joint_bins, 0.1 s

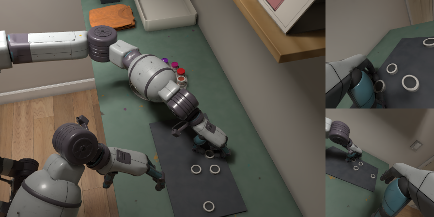R joints 99 60 -34 123 -115 101 -135, 680 -306 227, 0 0 -100, 100 0 0, 119, tips 21 -14 152, 30 130 154, 6 130 155. L joints 119 17 -86 72 58 -59 41, 958 -77 7, 3 -1 -100, -94 34 -3, 21, tips 24 -27 133, 26 -82 135, 9 -54 93. Torso joints 281. Base. Camera 732 -805 1088, 4 67 -74, 100 -6 0

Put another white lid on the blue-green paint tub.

128 128 128 128 128 128 128 255 128 128 128 128 128 128 128 128 128 128 128 128 128 128 128 128 37 128 124 127 128 130 127 128 128 127 128 128 128 128
